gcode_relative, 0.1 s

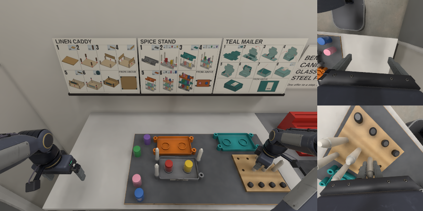R 415 -494 78, 0 0 -100, -71 71 0, 18. L 298 347 218, 0 0 -100, 0 100 0, 110. Base. Head 0 41. Camera 57 -1 788, 75 0 -66, 0 -100 0

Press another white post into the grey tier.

T1 G91 G1 X-1.1 Y7.2 Z12.2 A0.0 B0.0 C0.0 S0.1
